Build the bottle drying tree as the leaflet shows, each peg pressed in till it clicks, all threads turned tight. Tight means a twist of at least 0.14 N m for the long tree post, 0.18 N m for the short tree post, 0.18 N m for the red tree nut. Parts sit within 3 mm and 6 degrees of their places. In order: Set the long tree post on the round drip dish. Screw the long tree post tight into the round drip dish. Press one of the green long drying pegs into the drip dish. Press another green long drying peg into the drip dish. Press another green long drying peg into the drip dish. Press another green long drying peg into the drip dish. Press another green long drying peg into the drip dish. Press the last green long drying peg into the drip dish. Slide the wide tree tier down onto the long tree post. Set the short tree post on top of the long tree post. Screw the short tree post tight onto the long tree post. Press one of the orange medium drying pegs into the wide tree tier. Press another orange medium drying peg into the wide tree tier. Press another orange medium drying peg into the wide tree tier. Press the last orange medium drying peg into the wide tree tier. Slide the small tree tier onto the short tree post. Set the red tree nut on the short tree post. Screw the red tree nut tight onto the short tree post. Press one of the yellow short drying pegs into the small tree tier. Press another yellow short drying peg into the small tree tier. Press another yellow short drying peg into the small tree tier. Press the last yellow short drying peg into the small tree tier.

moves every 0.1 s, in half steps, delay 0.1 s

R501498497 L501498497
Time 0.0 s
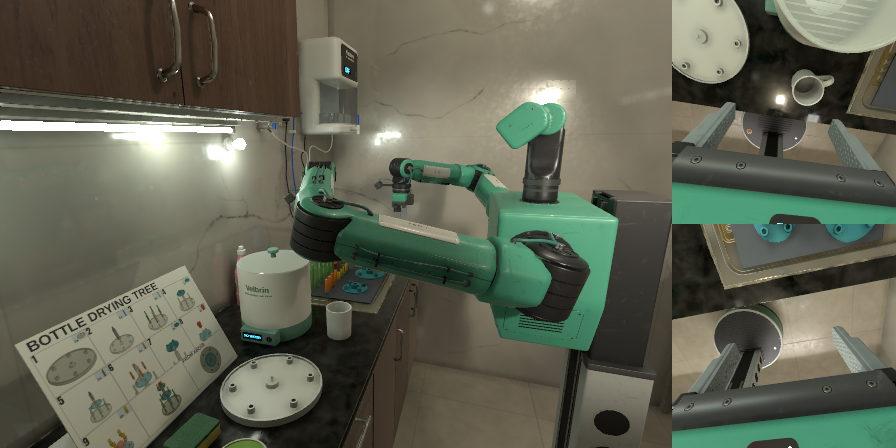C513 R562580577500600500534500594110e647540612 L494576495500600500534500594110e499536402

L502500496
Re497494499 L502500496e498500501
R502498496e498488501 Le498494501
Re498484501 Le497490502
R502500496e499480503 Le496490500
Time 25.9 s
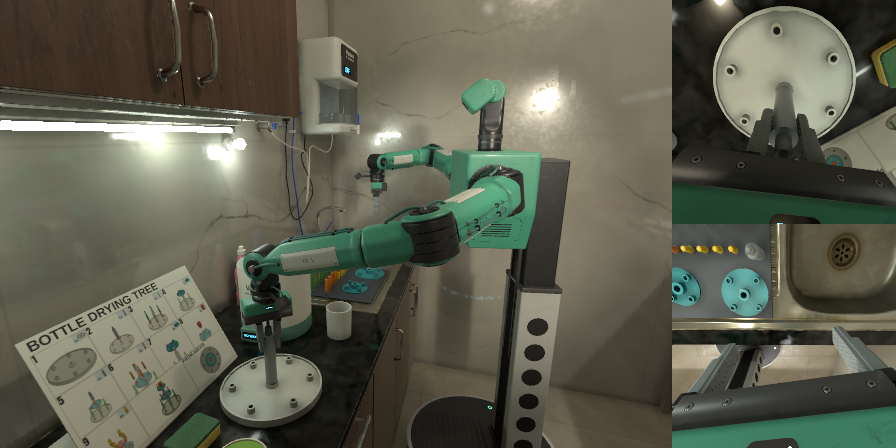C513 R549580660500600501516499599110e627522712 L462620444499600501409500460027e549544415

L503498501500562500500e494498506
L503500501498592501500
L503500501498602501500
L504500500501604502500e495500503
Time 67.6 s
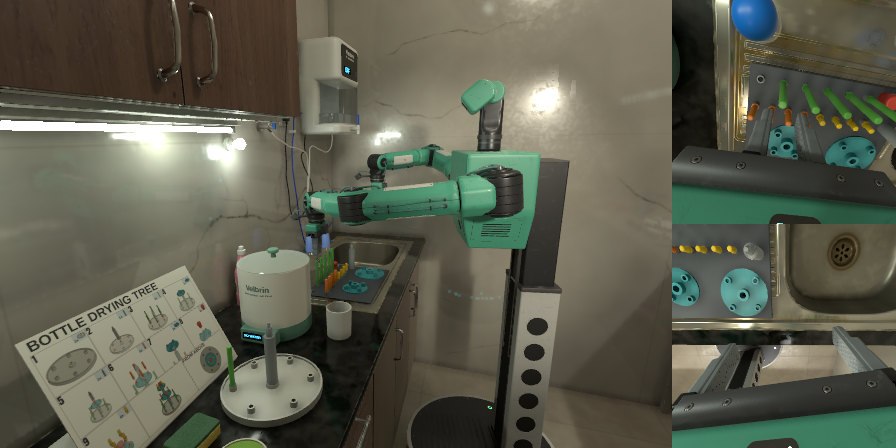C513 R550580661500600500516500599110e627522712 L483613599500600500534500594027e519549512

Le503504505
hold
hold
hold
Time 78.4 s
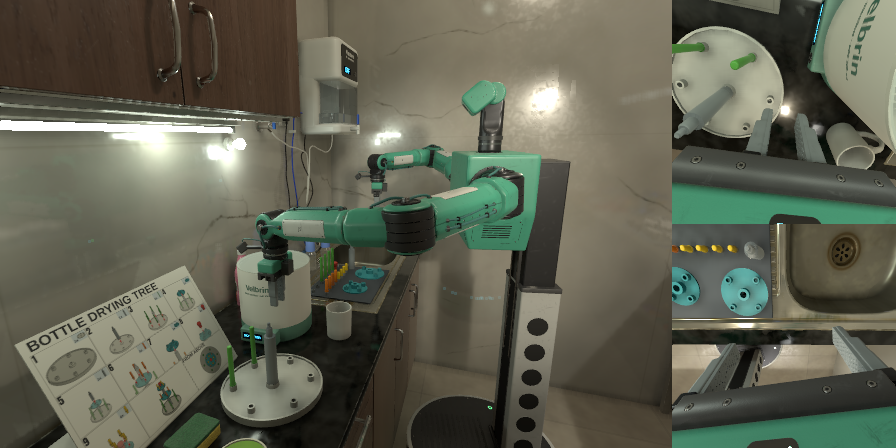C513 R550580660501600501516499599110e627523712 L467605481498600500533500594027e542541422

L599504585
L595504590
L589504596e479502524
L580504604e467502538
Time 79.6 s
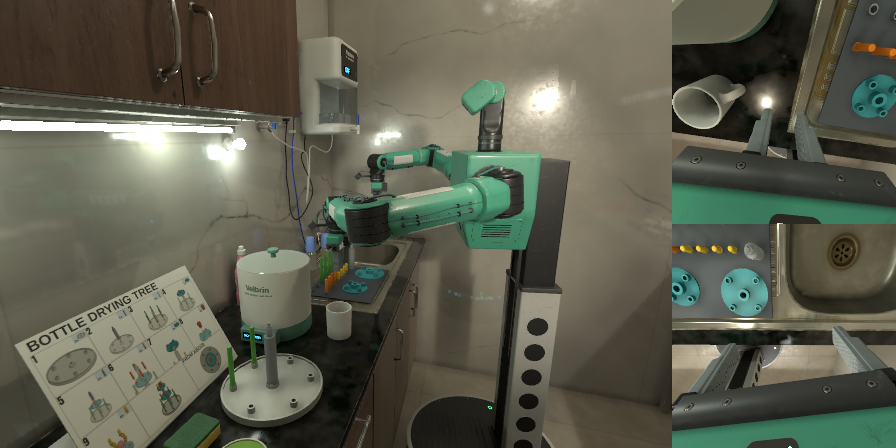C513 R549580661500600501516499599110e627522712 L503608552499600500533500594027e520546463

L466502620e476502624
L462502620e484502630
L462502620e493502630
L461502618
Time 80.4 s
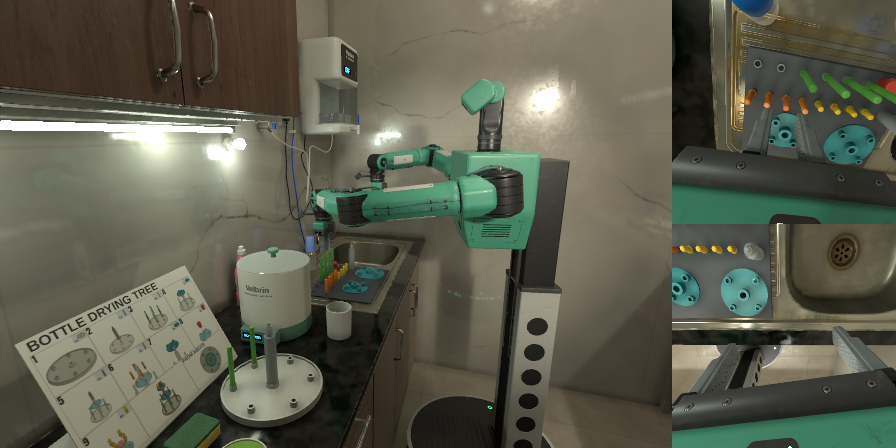C513 R550580661500600500516499599110e627522712 L488610604500600500534500594027e520548518

L490528522
L494520501
hold
hold
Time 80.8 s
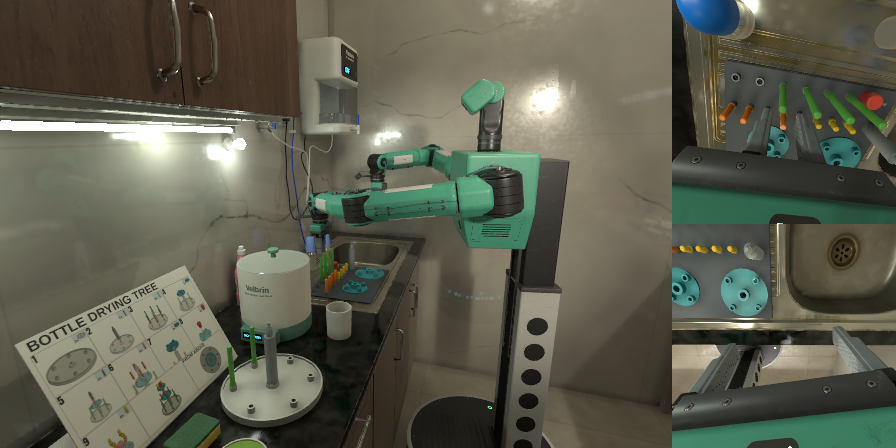C513 R549580660500600500516499599110e626522712 L486614609500600500534500594027e522551522

hold
hold
hold
hold
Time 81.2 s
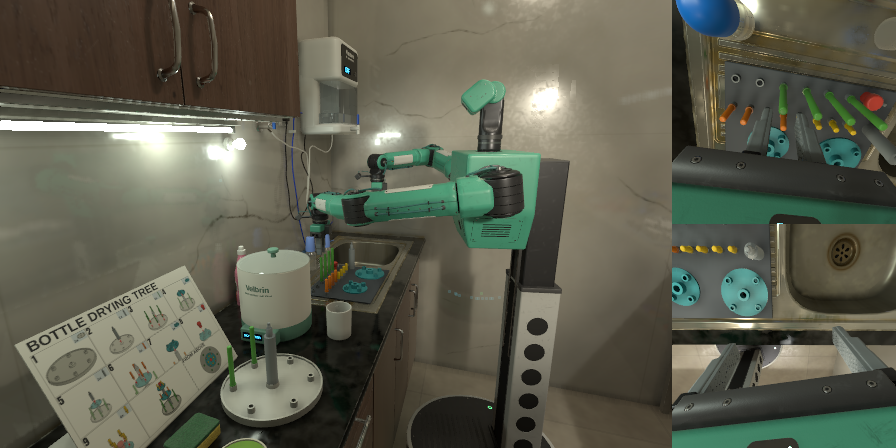C513 R550580661500600500516500599110e627522712 L486614610499600501534500594027e522551522

L501496495
hold
L502498496
hold
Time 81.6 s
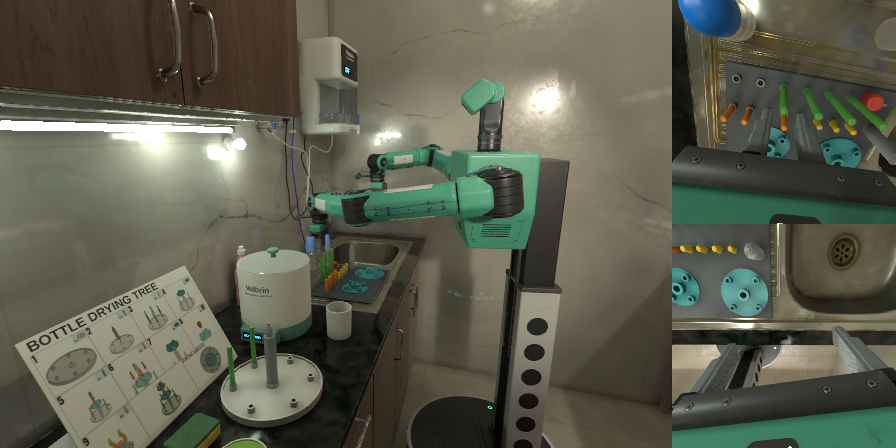C513 R550580661500600500516500599110e627522712 L486614609499600501534500594027e522551522

hold
L502514496e503502510
L503532498
L503546498
L502552499
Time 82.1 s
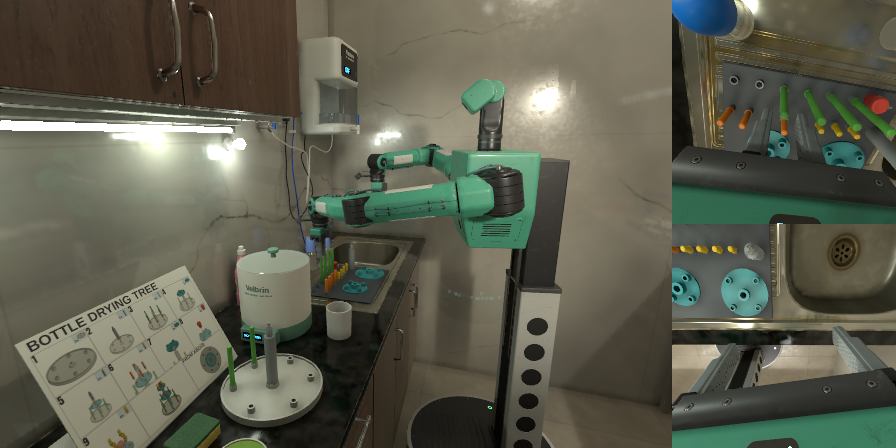C513 R550580661500600500516499599110e627522712 L486621609499600501534500594027e523553523

L501546497
L501532497
L502516496
hold
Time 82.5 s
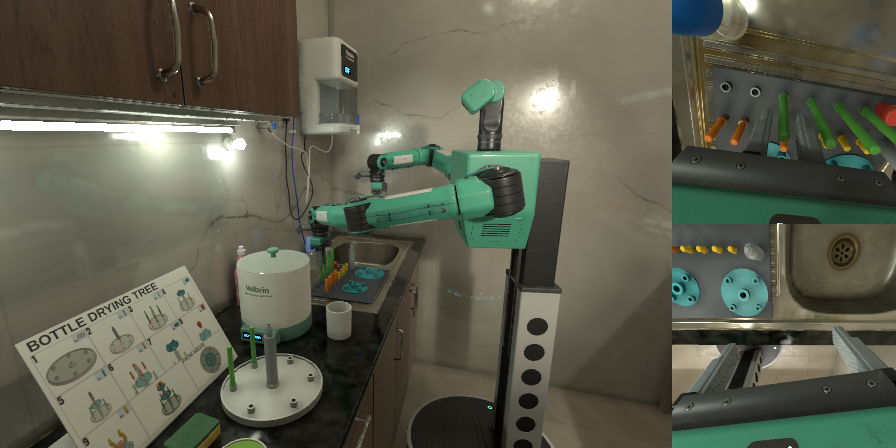C513 R550580661500600500516500599110e627522712 L486629609499600501534500594027e524558524

hold
L501496497500500500473
hold
hold
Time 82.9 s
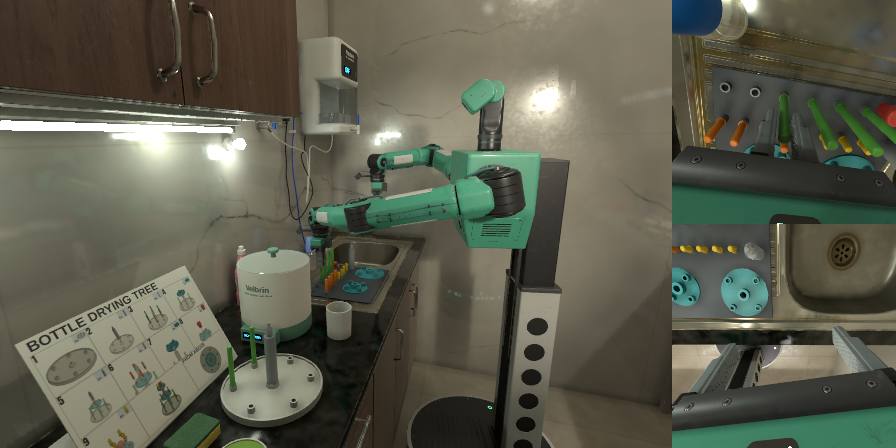C513 R550580661500600500516500599110e627522712 L486629609499600501534500594011e524558524

hold
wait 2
L503478498
L502454496
L501432495e490462494
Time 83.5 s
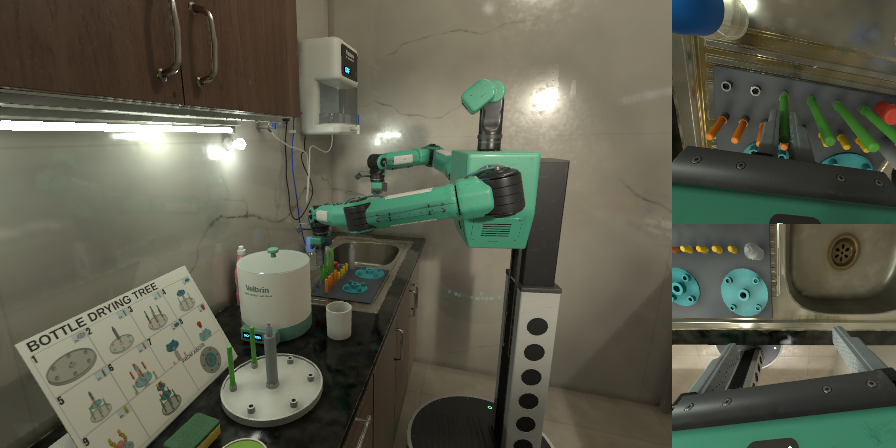C513 R549580661500600500516500599110e627522712 L486624609499600501534500594011e524555523

L503416489
L504396472
L505386450
L508396419e476450417
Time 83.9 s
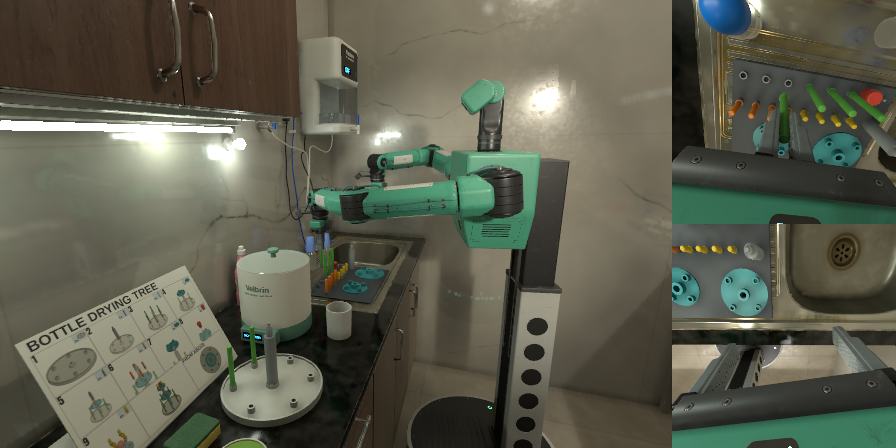C513 R550580661500600500516500599110e627522712 L486603604499600501534500594011e519545515

L512416395e478458397
L513444376e484470379
Re497502499 L514468366
L512478363
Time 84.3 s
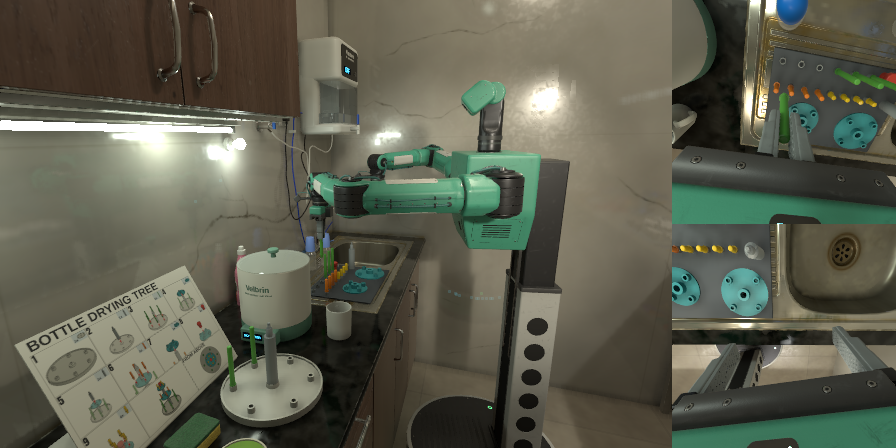C513 R550580660501600500516500599110e627523712 L489590579499600501534500594011e516537488

L513482362
L512490360
L509486362
L506486361
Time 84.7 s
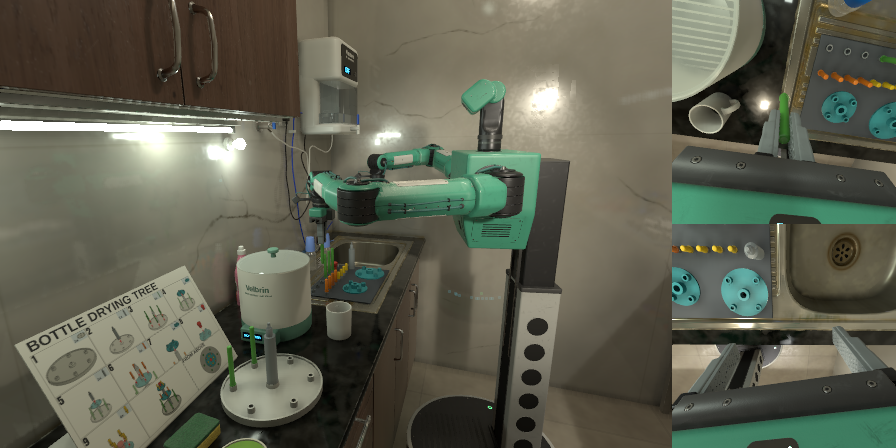C513 R550580660500600500516500599110e627522712 L490587550499600501534499594011e520536460

L501486360e546494385
L494486360e551492393
L488484363e554496403
L485486365e556498414
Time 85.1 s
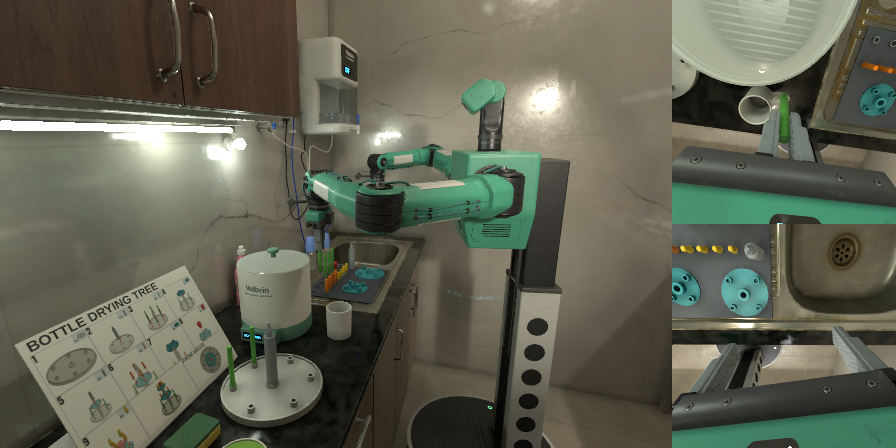C513 R550580660500600500516500599110e627522712 L489584520499600501534499594011e531535436

L479486366e556498422
L473484367500498500500e555496432
L466484369e553496441
L463484371e543494456
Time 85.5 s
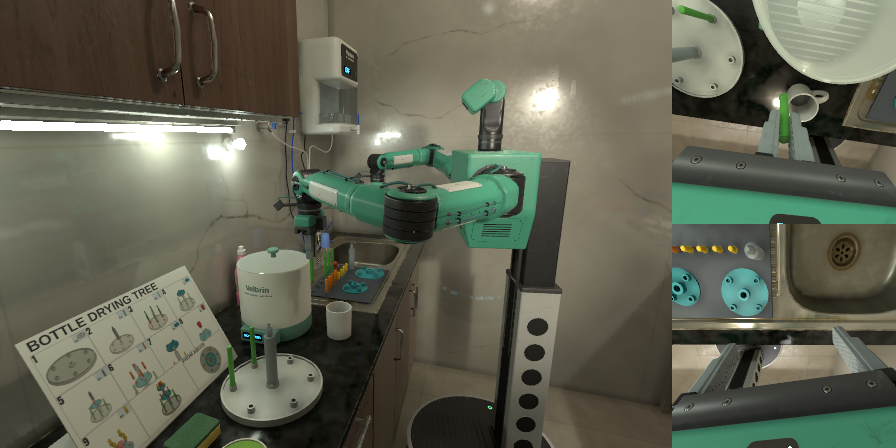C513 R550580660500600500516499599110e627522712 L482581492499600501533499594011e544534420

L458486371e539496463
L452486375e529498474
L448484377e519498484
L446486378e506498494
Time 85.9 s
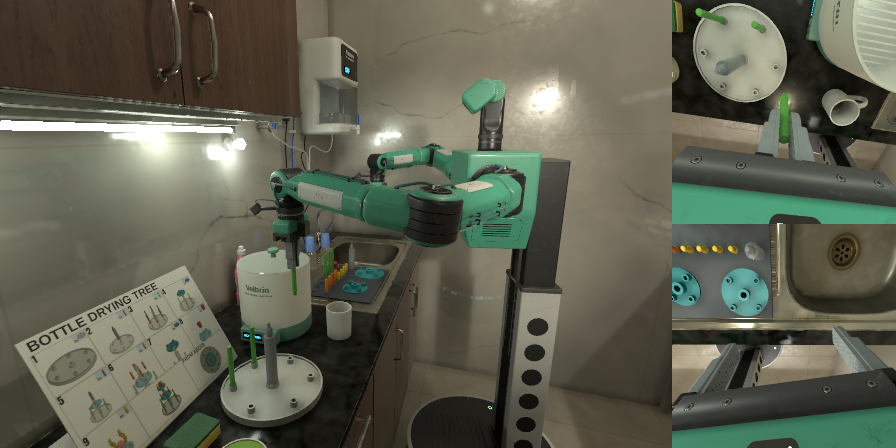C513 R549580660500600501516499599110e627521712 L472578464500600501533499594011e551534414

Re497498499 L446492378e500496500
L445506379e492498507
L447524383e487504513
L453554398
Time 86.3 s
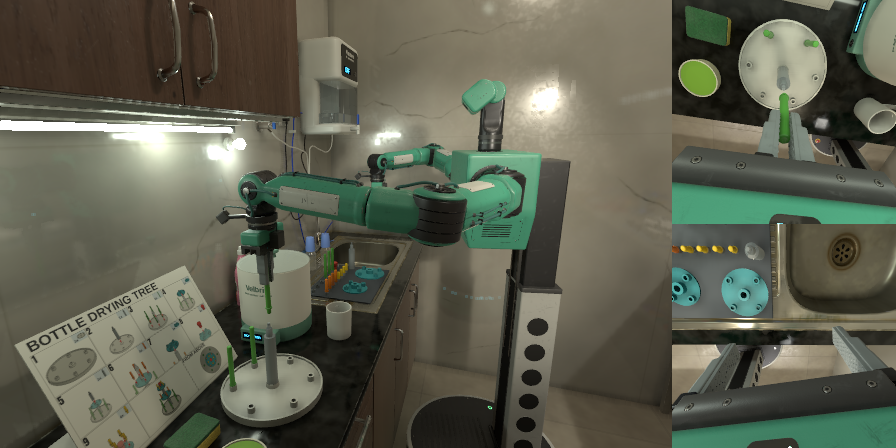C513 R550580660500600501516499599110e627522712 L460579438500600501533499594011e550533414

L460582412
L470608438
L482618462
L492608482
